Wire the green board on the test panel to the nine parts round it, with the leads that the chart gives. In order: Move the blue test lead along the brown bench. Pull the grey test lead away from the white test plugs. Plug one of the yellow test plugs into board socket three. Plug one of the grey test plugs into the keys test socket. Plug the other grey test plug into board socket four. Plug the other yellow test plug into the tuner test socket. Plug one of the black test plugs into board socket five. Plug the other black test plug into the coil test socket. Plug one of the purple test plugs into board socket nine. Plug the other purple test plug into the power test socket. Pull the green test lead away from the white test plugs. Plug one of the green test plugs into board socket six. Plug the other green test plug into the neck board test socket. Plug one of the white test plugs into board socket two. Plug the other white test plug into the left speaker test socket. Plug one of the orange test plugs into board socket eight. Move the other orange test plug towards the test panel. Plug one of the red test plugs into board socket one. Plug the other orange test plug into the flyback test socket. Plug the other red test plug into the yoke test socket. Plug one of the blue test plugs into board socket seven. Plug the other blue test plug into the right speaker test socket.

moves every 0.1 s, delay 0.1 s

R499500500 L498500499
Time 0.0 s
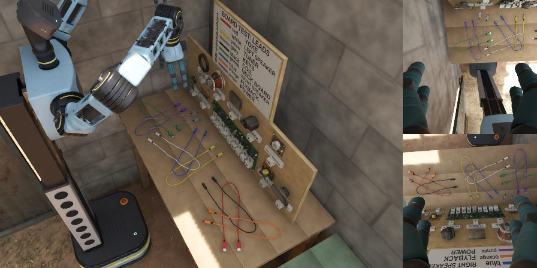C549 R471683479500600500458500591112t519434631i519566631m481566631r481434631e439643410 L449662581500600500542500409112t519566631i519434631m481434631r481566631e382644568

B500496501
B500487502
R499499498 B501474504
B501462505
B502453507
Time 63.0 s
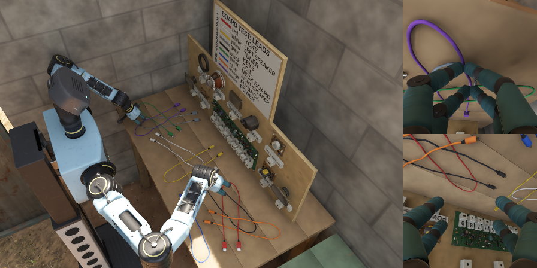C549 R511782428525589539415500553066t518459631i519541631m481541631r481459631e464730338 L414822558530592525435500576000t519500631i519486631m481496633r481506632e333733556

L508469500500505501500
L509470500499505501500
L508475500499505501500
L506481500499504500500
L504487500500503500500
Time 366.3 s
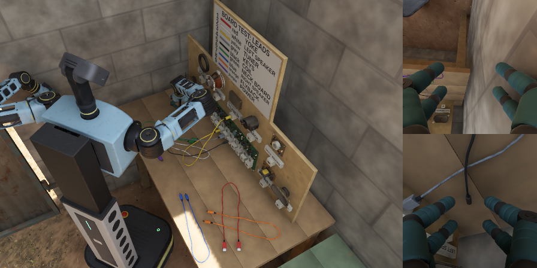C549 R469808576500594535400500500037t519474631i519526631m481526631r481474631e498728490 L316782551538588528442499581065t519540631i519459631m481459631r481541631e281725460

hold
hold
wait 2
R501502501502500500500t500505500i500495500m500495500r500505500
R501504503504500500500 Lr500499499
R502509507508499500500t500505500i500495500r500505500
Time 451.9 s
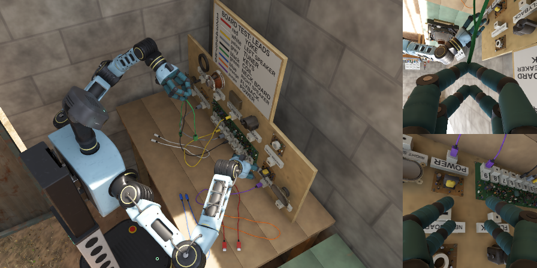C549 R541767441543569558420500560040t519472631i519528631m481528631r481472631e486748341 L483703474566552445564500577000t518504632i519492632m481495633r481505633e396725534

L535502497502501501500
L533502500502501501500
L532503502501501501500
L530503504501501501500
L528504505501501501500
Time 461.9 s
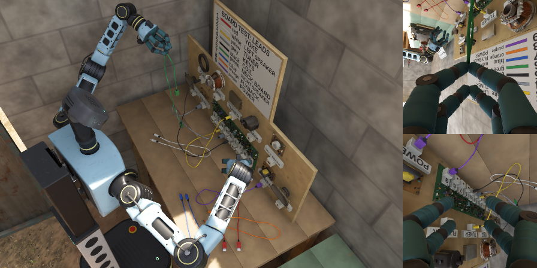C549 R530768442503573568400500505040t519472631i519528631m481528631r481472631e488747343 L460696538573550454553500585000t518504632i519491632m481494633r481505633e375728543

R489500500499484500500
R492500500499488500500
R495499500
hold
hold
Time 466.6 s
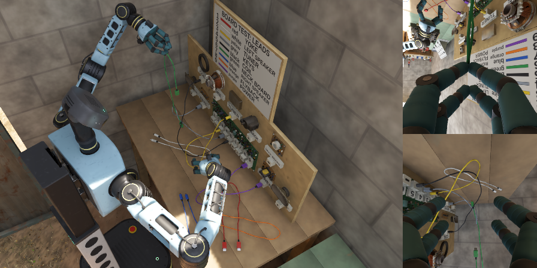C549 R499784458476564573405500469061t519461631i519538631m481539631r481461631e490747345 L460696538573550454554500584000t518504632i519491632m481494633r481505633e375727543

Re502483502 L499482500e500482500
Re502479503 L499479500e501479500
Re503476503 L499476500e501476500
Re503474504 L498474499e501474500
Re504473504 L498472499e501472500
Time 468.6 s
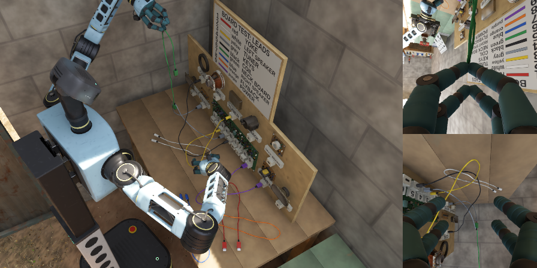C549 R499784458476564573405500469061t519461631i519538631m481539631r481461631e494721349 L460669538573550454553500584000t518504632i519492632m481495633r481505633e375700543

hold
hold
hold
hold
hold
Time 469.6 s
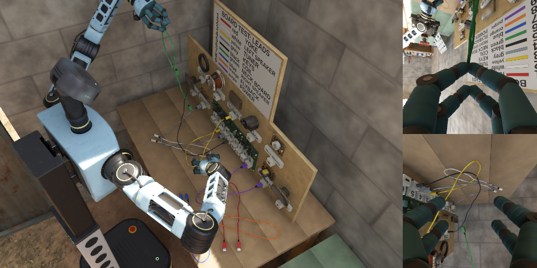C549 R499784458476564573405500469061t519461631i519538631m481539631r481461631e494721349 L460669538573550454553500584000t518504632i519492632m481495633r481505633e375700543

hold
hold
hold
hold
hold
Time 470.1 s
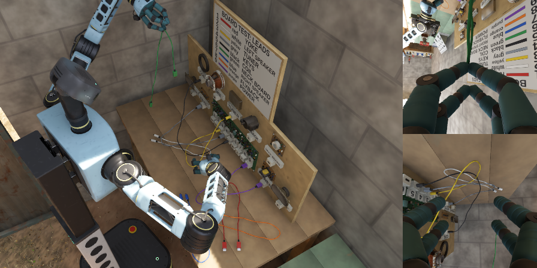C549 R499784458476564573405500469061t519461631i519538631m481539631r481461631e494721349 L460669538573550454553500584000t518504632i519492632m481495633r481505633e375700543

hold
hold
hold
hold
hold
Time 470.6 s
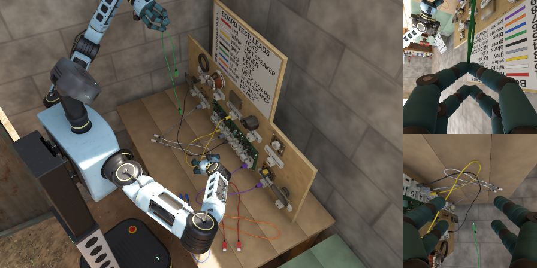C549 R499784458476564573405500469061t519461631i519538631m481539631r481461631e494721349 L460669538573550454553500584000t518504632i519492632m481495633r481505633e375700543

hold
hold
hold
hold
hold
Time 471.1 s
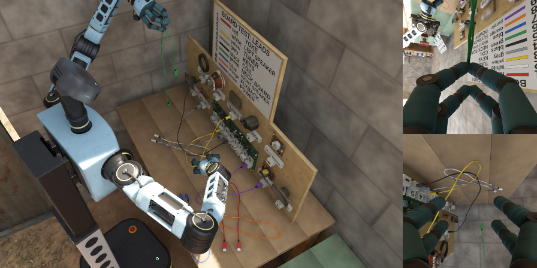C549 R499784458476564573405500469061t519461631i519538631m481539631r481461631e494721349 L460669538573550454553500584000t518504632i519492632m481495633r481505633e375700543

hold
hold
hold
hold
hold
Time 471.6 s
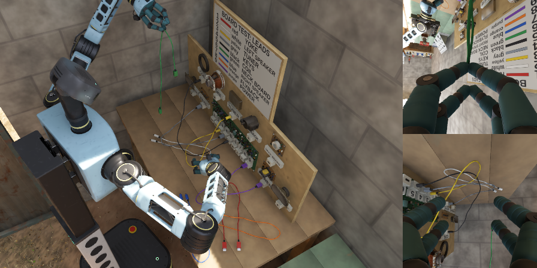C549 R499784458476564573405500469061t519461631i519538631m481539631r481461631e494721349 L460669538573550454553500584000t518504632i519492632m481495633r481505633e375700543

hold
hold
hold
hold
hold
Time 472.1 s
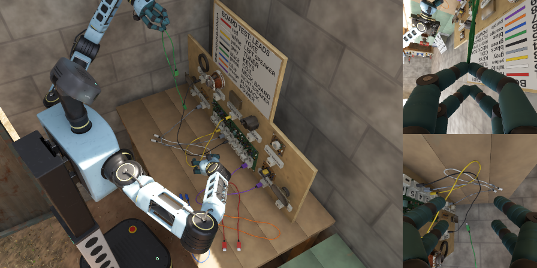C549 R499784458476564573405500469061t519461631i519538631m481539631r481461631e494721349 L460669538573550454553500584000t518504632i519492632m481495633r481505633e375700543

hold
hold
hold
hold
hold
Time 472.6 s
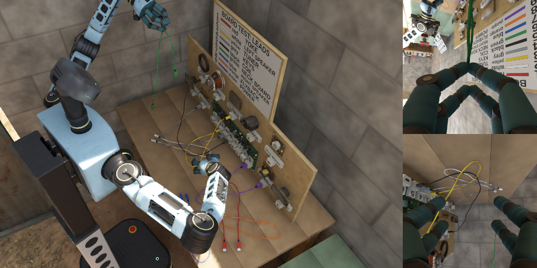C549 R499784458476564573405500469061t519461631i519538631m481539631r481461631e494721349 L460669538573550454553500584000t518504632i519492632m481495633r481505633e375700543

hold
hold
hold
hold
hold
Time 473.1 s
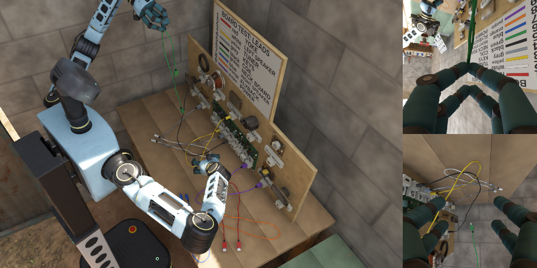C549 R499784458476564573405500469061t519461631i519538631m481539631r481461631e494721349 L460669538573550454553500584000t518504632i519492632m481495633r481505633e375700543

hold
hold
hold
hold
hold
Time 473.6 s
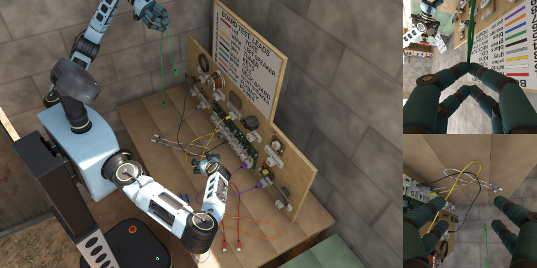C549 R499784458476564573405500469061t519461631i519538631m481539631r481461631e494721349 L460669538573550454553500584000t518504632i519492632m481495633r481505633e375700543

hold
hold
hold
hold
hold
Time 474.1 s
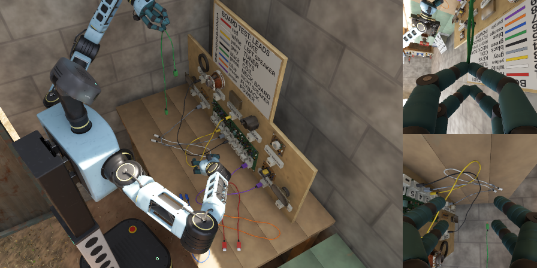C549 R499784458476564573405500469061t519461631i519538631m481539631r481461631e494721349 L460669538573550454553500584000t518504632i519492632m481495633r481505633e375700543

hold
hold
hold
hold
hold
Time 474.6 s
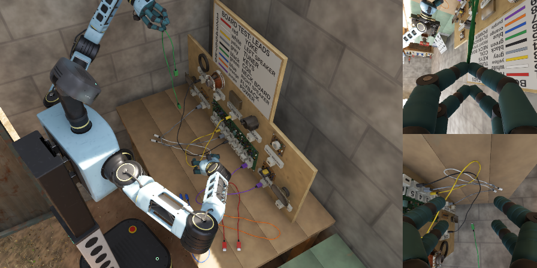C549 R499784458476564573405500469061t519461631i519538631m481539631r481461631e494721349 L460669538573550454553500584000t518504632i519492632m481495633r481505633e375700543

hold
hold
hold
hold
hold
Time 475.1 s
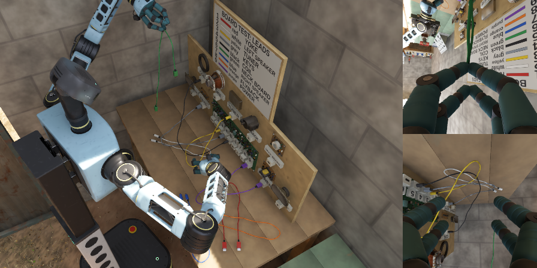C549 R499784458476564573405500469061t519461631i519538631m481539631r481461631e494721349 L460669538573550454553500584000t518504632i519492632m481495633r481505633e375700543

hold
hold
hold
hold
hold
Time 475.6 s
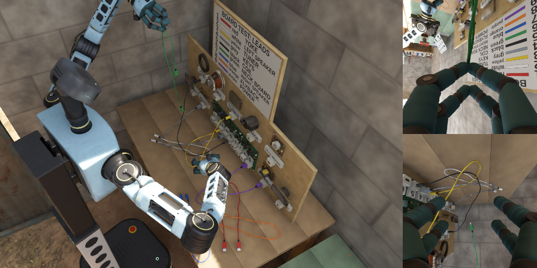C549 R499784458476564573405500469061t519461631i519538631m481539631r481461631e494721349 L460669538573550454553500584000t518504632i519492632m481495633r481505633e375700543

hold
hold
hold
hold
hold
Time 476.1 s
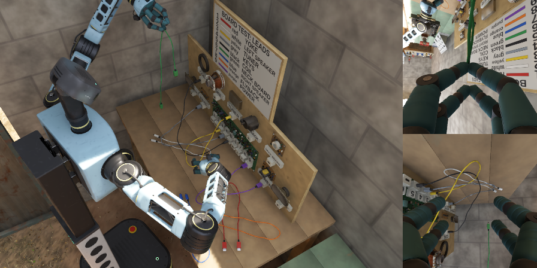C549 R499784458476564573405500469061t519461631i519538631m481539631r481461631e494721349 L460669538573550454553500584000t518504632i519492632m481495633r481505633e375700543

hold
hold
hold
hold
hold
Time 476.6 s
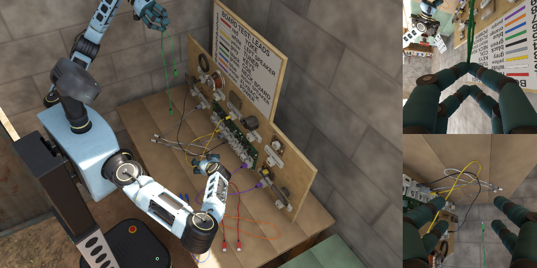C549 R499784458476564573405500469061t519461631i519538631m481539631r481461631e494721349 L460669538573550454553500584000t518504632i519492632m481495633r481505633e375700543

hold
hold
hold
hold
hold
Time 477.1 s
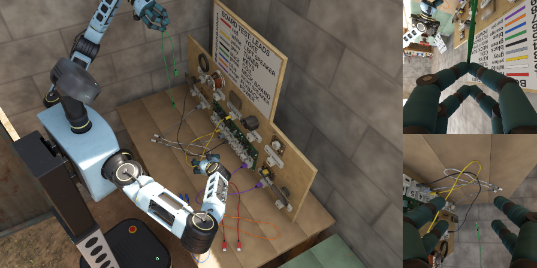C549 R499784458476564573405500469061t519461631i519538631m481539631r481461631e494721349 L460669538573550454553500584000t518504632i519492632m481495633r481505633e375700543

hold
hold
hold
hold
hold
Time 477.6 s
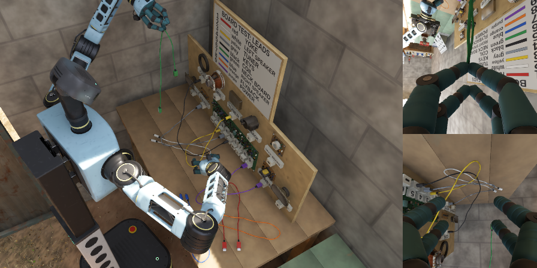C549 R499784458476564573405500469061t519461631i519538631m481539631r481461631e494721349 L460669538573550454553500584000t518504632i519492632m481495633r481505633e375700543

hold
hold
hold
hold
hold
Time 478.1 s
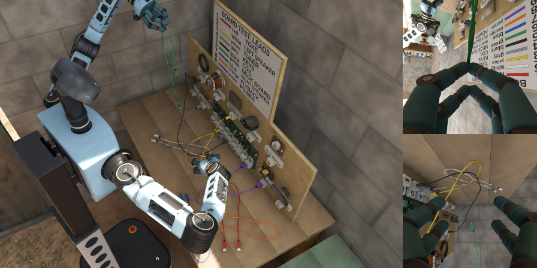C549 R499784458476564573405500469061t519461631i519538631m481539631r481461631e494721349 L460669538573550454553500584000t518504632i519492632m481495633r481505633e375700543

hold
hold
hold
hold
hold
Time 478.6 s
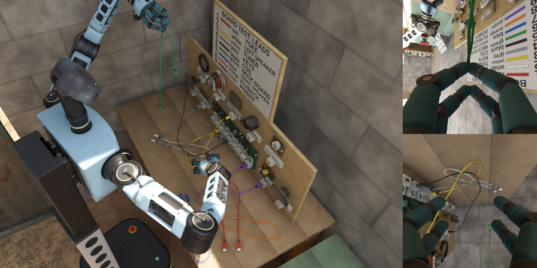C549 R499784458476564573405500469061t519461631i519538631m481539631r481461631e494721349 L460669538573550454553500584000t518504632i519492632m481495633r481505633e375700543

hold
hold
hold
hold
hold
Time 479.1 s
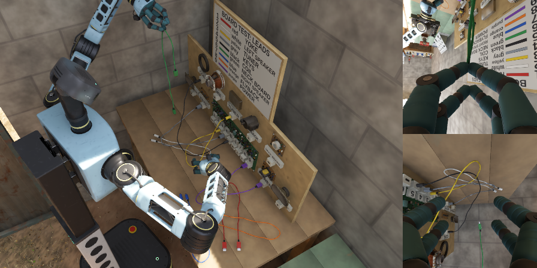C549 R499784458476564573405500469061t519461631i519538631m481539631r481461631e494721349 L460669538573550454553500584000t518504632i519492632m481495633r481505633e375700543

hold
hold
hold
hold
hold
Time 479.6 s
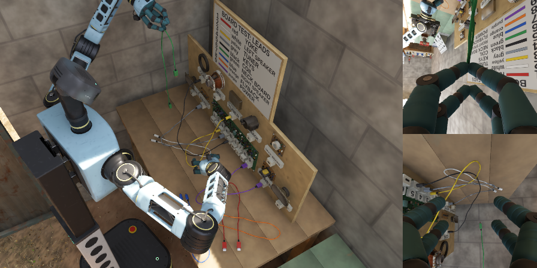C549 R499784458476564573405500469061t519461631i519538631m481539631r481461631e494721349 L460669538573550454553500584000t518504632i519492632m481495633r481505633e375700543

hold
hold
hold
hold
hold
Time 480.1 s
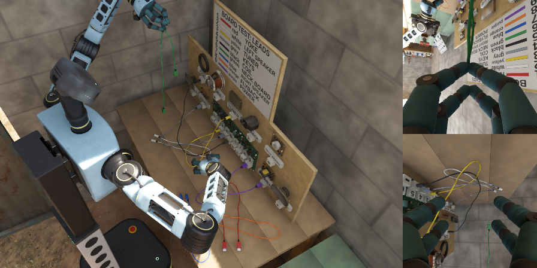C549 R499784458476564573405500469061t519461631i519538631m481539631r481461631e494721349 L460669538573550454553500584000t518504632i519492632m481495633r481505633e375700543

hold
hold
hold
hold
hold
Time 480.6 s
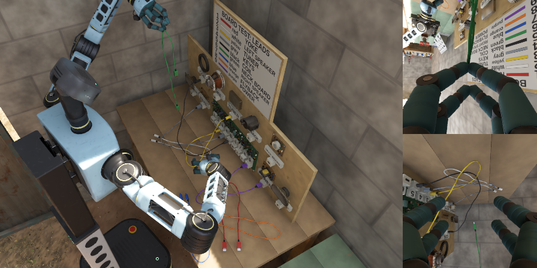C549 R499784458476564573405500469061t519461631i519538631m481539631r481461631e494721349 L460669538573550454553500584000t518504632i519492632m481495633r481505633e375700543

hold
hold
hold
hold
hold
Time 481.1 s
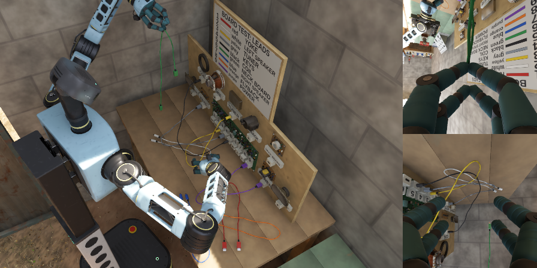C549 R499784458476564573405500469061t519461631i519538631m481539631r481461631e494721349 L460669538573550454553500584000t518504632i519492632m481495633r481505633e375700543

hold
hold
R501499497499502500500t500506500i500495500m500495500r500505500 L498500498
R504498493499504499500 L498500496
R509497486497509499500i500495500m500495500r500505500 L497501493
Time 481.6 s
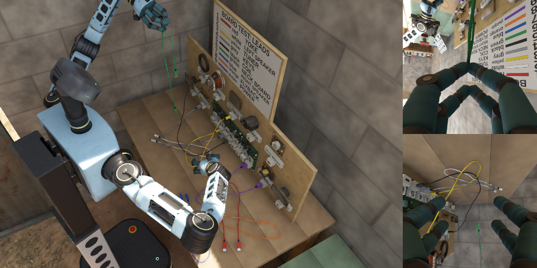C549 R499784458476564573405500469061t519461631i519538631m481539631r481461631e494721349 L460669538573550454553500584000t518504632i519492632m481495633r481505633e375700543

R514497479496513499500t500507500i500489499m500489499r500511499 L496502490
R520496472494518499500t500500501i500499500m500499500r500501500 L494503487
R524495467493521499500e475503476 L493504483
R526495464492523499500t500497500m500503500 L492505480500501500500
R528494463492524499500i500502500r500498500 L492506477
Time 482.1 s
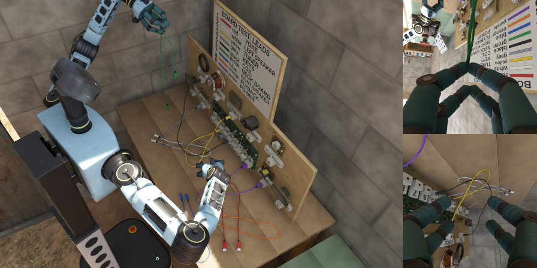C549 R505783450490569572401499487047t519468631i519531631m481531631r481469631e486722341 L459670534573550454553500585000t518504632i519492632m481495633r481505633e373702544

R529494462492525500500 L493507473500502500500
R530494462492525500500 L493507470t500491496i500515493m500517492r500483492
R529494462491525501500 L495509467500502501500t500490495i500517492m500519490r500481490
R529495462491524501500 L496510464i500515493m500517491r500483491
R527495465492523502500e486503492 L498511461500502501500i500517492m500519490r500481490
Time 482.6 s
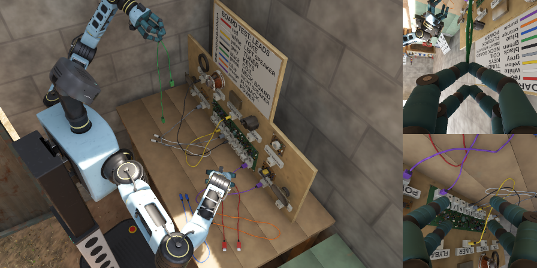C549 R517781435512576564402499519050t519467631i519533631m481533631r481467631e476722334 L457673524573550453554500584000t518504632i519492632m481495633r481505633e370705546

R524496469493520502500 L499512458500503501500t500488494i500518491m500521489r500480489
R519496476495516502500 L501512456t500487494i500520490m500522488r500478488e502501500
R513497482496511501500 L504513454501503500500
R507498489 L507514454501503501500
R503499495499503500500 L509514455
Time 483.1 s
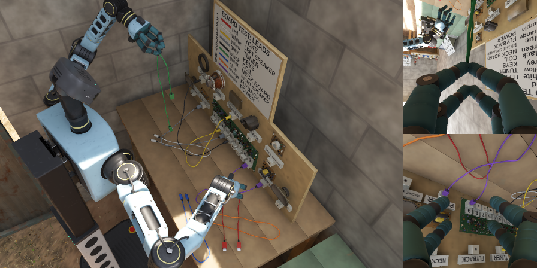C549 R527780424525582552410500543051t519467631i519533631m481533631r481467631e472723331 L457677508571551452556500583000t518504632i519492632m481495633r481505633e369707546

L513514457500503501500
L516514459500503501500t500489495i500517492m500520490r500481490
L520514462500503501500t500488494i500519491m500521489r500479489
L523514465501503501500i500520490m500522488r500478488e524496493
R498499500 L526514467e525496492
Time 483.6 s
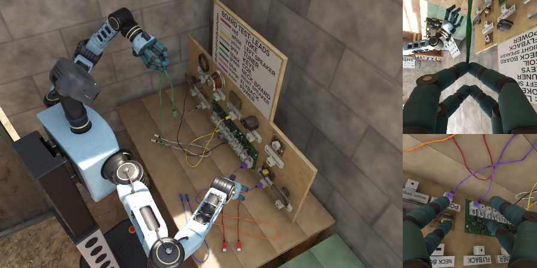C549 R528780422526582551411500546051t519467631i519533631m481533631r481467631e471723331 L462682493569552450559500581000t518504632i519492632m481495633r481505633e376707545

L528514470501502501500e527495490
L529514473501502501500e528496489
L530514476501502501500
L531514479501502501500
L531514482501502501500
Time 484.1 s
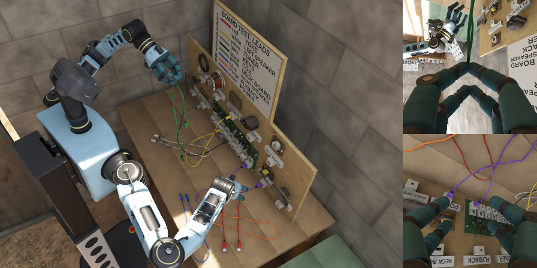C549 R528780422526582551411500546051t519467631i519533631m481533631r481467631e471723331 L474689479566555448562500578000t518504632i519492632m481495633r481505633e387705541

L531513486501501501500
L531513490501501501500
L531513494501501501500
L531513497502501501500
L530512499502501501500
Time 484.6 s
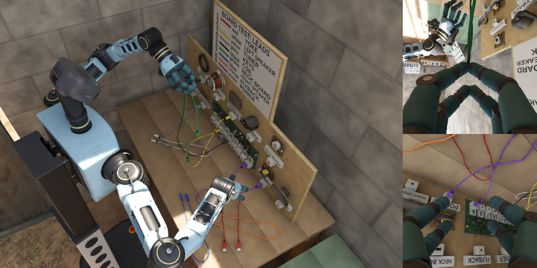C549 R528780422526582551411500546051t519467631i519533631m481533631r481467631e471723331 L487694473563557447564500577000t518504632i519492632m481495633r481505633e397705535

L529512500
L528511502501501501500
L526510503501501501500
L524509505
L521509505501500501500
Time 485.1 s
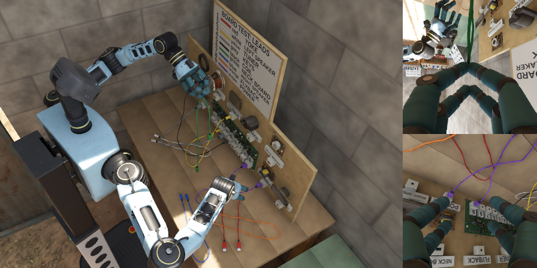C549 R528780422526582551411500546051t519467631i519533631m481533631r481467631e471723331 L499699473561559447566500575000t518504632i519492632m481495633r481505633e405706529

L519508506501500501500
L516507506t500489495i500518492m500520490r500481490
L514506506501501500500t500490495i500516492m500518491r500482491
L512505505t500491496i500514493m500516492r500484492
L510504505501500500500t500493497i500511495m500513494r500487494
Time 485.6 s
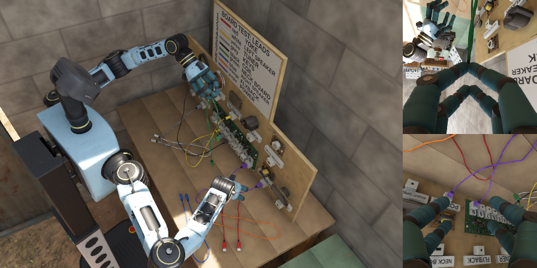C549 R528780422526582551411500546051t519467631i519533631m481533631r481467631e471723331 L507703475559561447567500575000t518504632i519492632m481495633r481505633e410706524

L509503504501500500500
L507502503
L505502502
L503501502
L501501502
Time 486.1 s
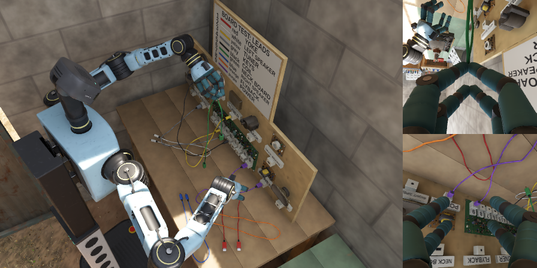C549 R528780422526582551411500546051t519467631i519533631m481533631r481467631e471723331 L512704477559561447567500574000t518504632i519491632m481494633r481505633e413706521

L500500502
hold
hold
hold
hold
